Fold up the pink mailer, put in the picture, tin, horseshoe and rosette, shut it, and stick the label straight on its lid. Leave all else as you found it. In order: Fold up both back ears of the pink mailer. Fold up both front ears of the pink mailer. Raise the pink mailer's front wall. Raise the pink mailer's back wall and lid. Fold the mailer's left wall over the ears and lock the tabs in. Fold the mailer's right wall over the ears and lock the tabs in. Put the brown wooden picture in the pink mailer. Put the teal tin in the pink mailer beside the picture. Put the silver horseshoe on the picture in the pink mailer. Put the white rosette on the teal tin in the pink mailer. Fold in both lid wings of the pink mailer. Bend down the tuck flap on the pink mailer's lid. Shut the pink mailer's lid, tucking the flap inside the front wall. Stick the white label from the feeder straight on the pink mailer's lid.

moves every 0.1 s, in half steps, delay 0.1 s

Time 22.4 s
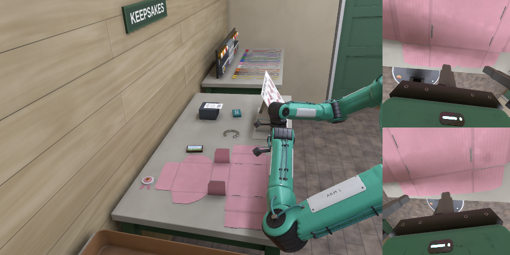C528 R581695529495597476519524595000e664668581 L575696498505597523519476595000e554661396

R509514553512498497500 L492514451487498501500e493492473
R513518577516498497500 L487522429484498503500e493490457
R515524598518498497500 L485528413480498504500e495492448
R518526608521498498500 L483532405478498505500e498492444
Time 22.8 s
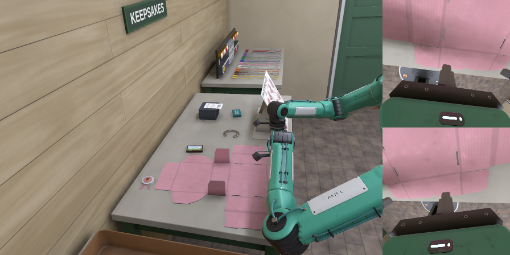C528 R582698540497599484519517597000e668664584 L573699489503599516518484597000e553659390

R518528610523498497500 L483534405478498505500e500492444
R516536600518500497500 L486540417484500503500
R514544579510500498500 L490544437
R510544550 L494544459
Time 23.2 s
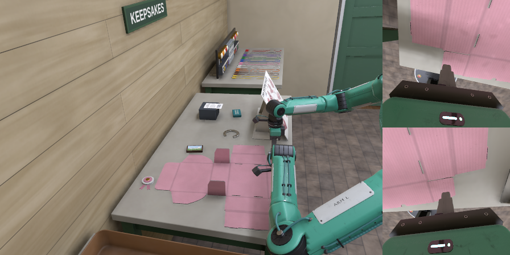C528 R586705564500600498518502598000e676659589 L570707469500600501518499598000e553658377

R507542527 L497540477
R505538511 L500534489
R501532502503500501500 L501528497
R501516497 L500516500
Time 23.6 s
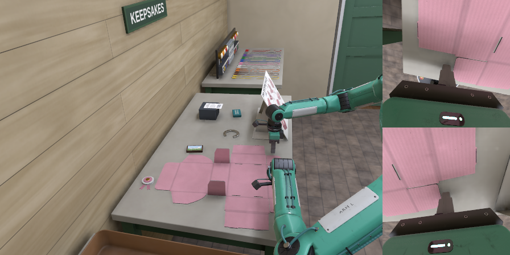C528 R587715572500600499518501598000e679659589 L568717463500600500518500598000e556661371

R501504497
hold
hold
R499504487 L504506514
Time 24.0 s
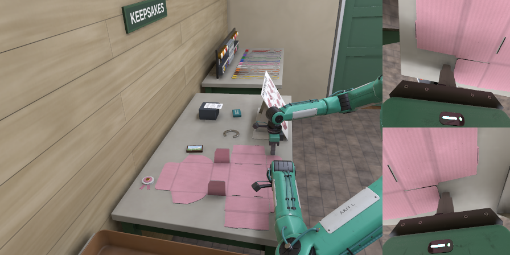C528 R587717572500600500518500598000e679660589 L568718463500600500518500598000e557661371

R497504477 L506506525
R495504478 L506506525
R498504490
hold
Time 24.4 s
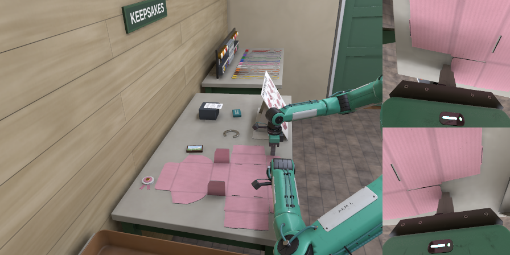C528 R587717570500600501518499598000e678661588 L569718466500600499518501598000e556662374

hold
R498500490 L503502507
R499496487 L503498507
R499492487 L503494507
R499488487 L504490509
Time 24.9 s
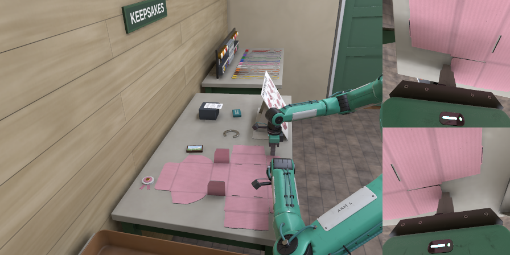C528 R587717570500600501518499598000e678661588 L569718466500600499518501598000e556662374

R499484487 L504484509
R500482485 L504480509503500501500
R499478483500500500500 L505476511498500501500
R497476484504500498500 L504474514496500502500
